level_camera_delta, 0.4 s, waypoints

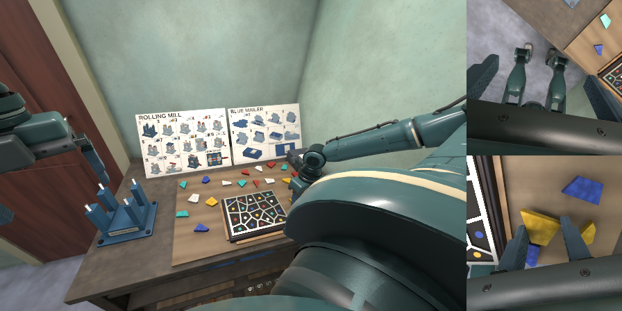R 249 478 384, 0 100 1, 89 0 46, 41. L -286 197 174, 0 100 0, 75 0 66, 110. Base. Head -41 35. Camera 533, 0 57 82, 100 0 0

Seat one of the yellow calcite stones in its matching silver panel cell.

R395463489499563501490 L500500500 B500500500
